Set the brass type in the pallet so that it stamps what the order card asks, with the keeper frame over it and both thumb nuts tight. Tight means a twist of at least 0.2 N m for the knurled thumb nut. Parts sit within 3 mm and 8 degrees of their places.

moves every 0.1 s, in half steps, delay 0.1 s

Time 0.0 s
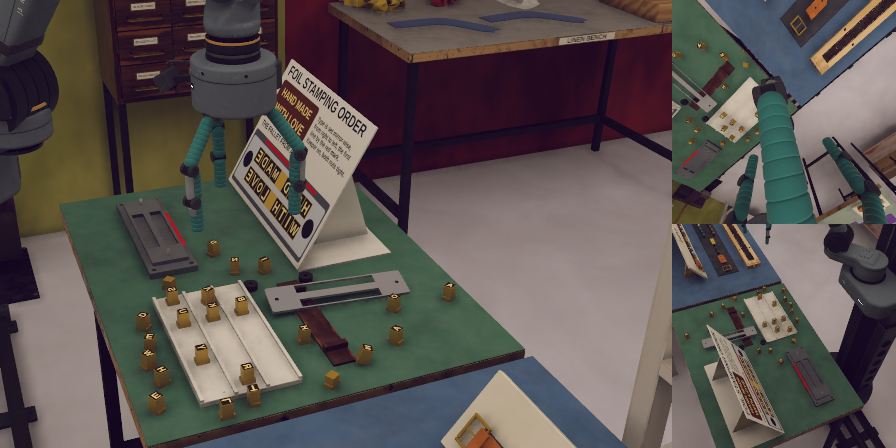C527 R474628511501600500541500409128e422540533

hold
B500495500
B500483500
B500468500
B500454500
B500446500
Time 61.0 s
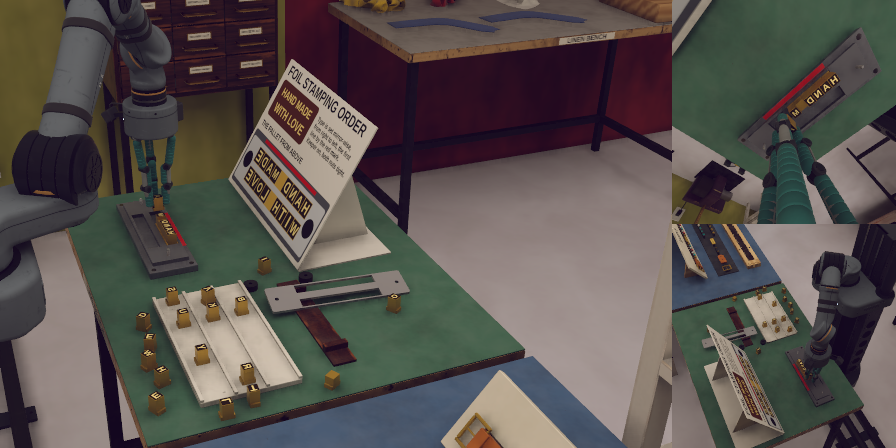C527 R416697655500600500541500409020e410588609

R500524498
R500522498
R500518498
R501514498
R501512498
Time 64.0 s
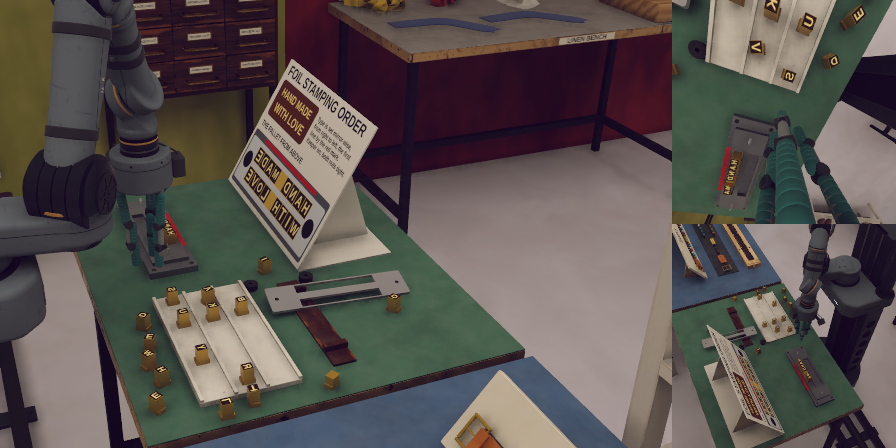C527 R424697595501600501489501401030e418572566

R513502389498528500500e504502400
R510504415498522500500e500502428
R504510450499512502500e504508466
R503512481499506502500e504506493
R503506495498502500500e502504501
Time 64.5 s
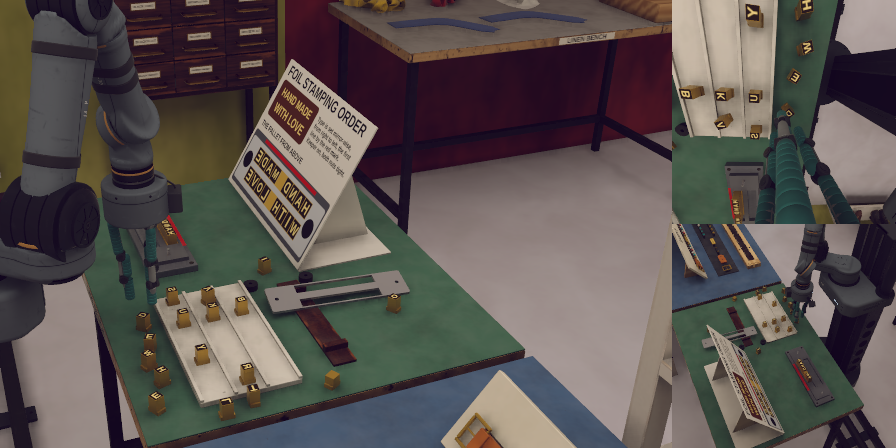C527 R427698569500600501468501405030e419572544

Re499502502
hold
hold
R500506500
R500514500500502500500e502510508
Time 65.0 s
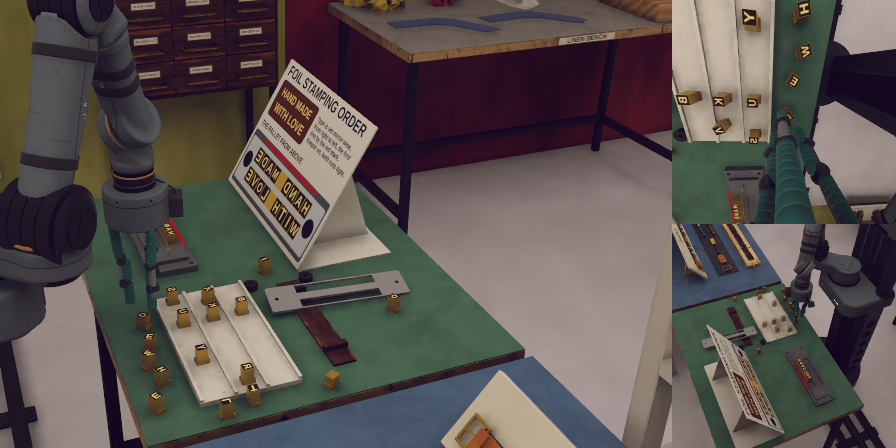C527 R428699569500600500467500406030e419572544

R500528498e504520516
R500536498500502500503e504526517
R500530498500502500503e504522516
R500518498500502500489e502514508
hold
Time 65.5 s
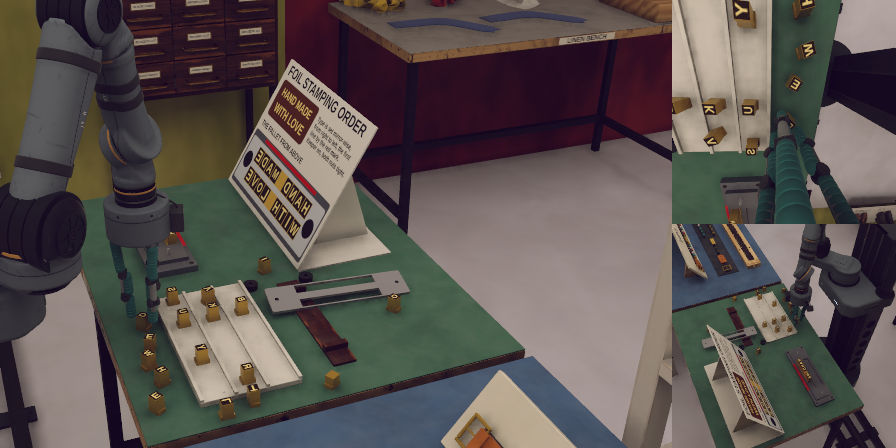C527 R427705568500600499465500406030e420577548

hold
R500500500
hold
hold
R500498502500498500494
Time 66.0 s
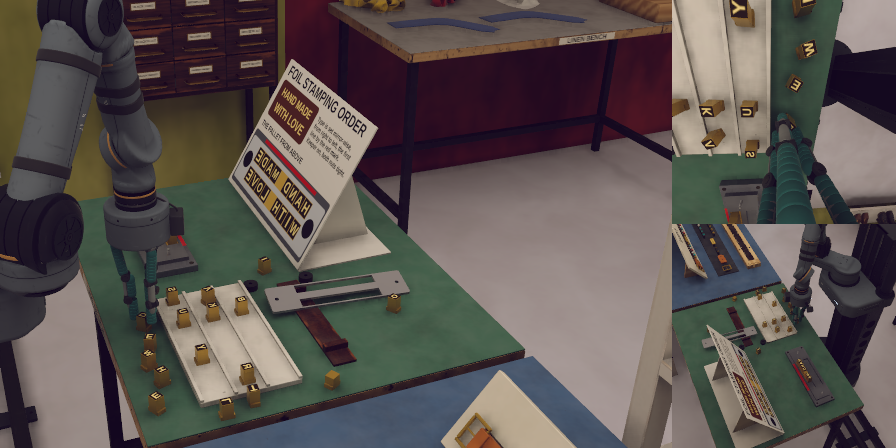C527 R427706568500600500465500406021e420578549

R498490509
R497478521500496500500e489492488
R494458551500488500505e483488488
R489442581500480500500e484486504
R486450607500474500500e490498533
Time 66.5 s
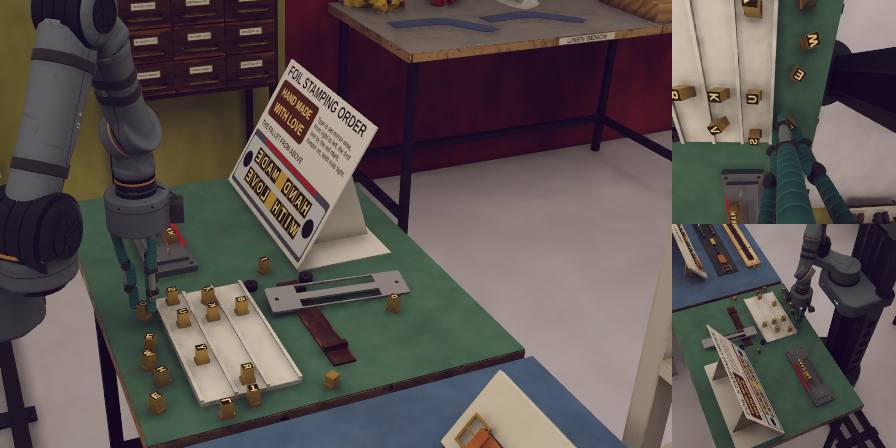C527 R427701574500600500469500405020e418576547

R485468621500470500500
R484486624500470500500
R484498624502470501500
R484502624502470500500
R483500622502470500500
